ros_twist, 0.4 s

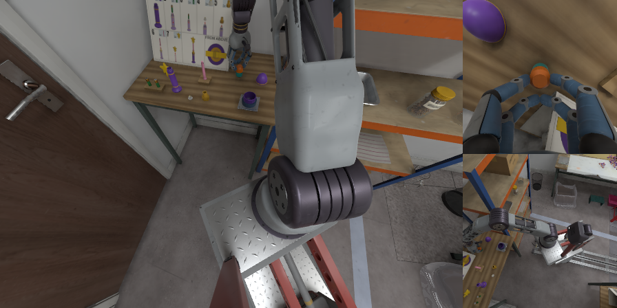R 947 -183 853, 8 -2 -100, 3 100 -2, 28, tips 18 -22 147, 18 23 147, -18 7 141, -18 -7 142. Base. Head -25 62. Camera 287 163 1314, 42 -20 -88, -42 -91 0

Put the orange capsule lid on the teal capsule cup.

twist: {linear: {x: 0.002, y: 0.000, z: -0.002}, angular: {x: 0.03, y: 0.11, z: 0.00}}
gripper: {position: 0.013}
thumb: {thumb_x: 0.000, thumb_y: 0.000, thumb_z: 0.000}
index: {index_x: 0.000, index_y: 0.000, index_z: 0.000}
middle: {middle_x: 0.000, middle_y: 0.000, middle_z: 0.000}
ring: {ring_x: 0.000, ring_y: 0.000, ring_z: 0.000}
cmd_vel: {linear: {x: 0.000, y: 0.000}, angular: {z: 0.000}}
head: {pan: 0.00, tilt: 0.00}
